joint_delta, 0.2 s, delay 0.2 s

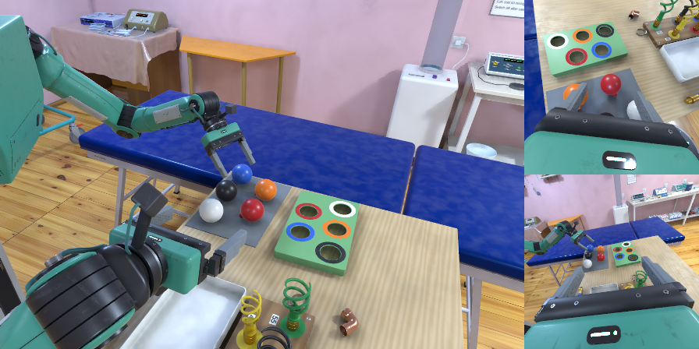R joints 12 46 36 105 -74 91 -41, 509 -480 377, 56 77 -29, 81 -59 0, 110. L joints 38 21 -38 101 -129 71 -16, 643 20 156, 38 -61 -70, -87 -49 -5, 90. Torso joints 683. Camera 493 -893 731, 20 82 -54, 98 -21 4

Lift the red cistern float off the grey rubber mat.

R499500500501500500500500 L518465445424469494448500
